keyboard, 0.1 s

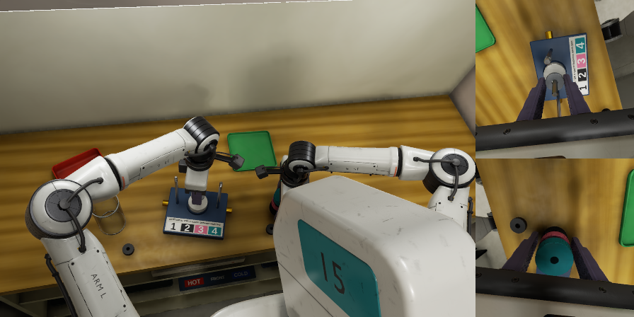R 224 970 455, 0 100 0, 7 0 100, 65. L -7 891 443, 0 100 0, -8 0 -100, 35. Camera 990, 9 85 53, 99 -11 0

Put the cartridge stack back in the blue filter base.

R> f1 x3 L> f8 x3
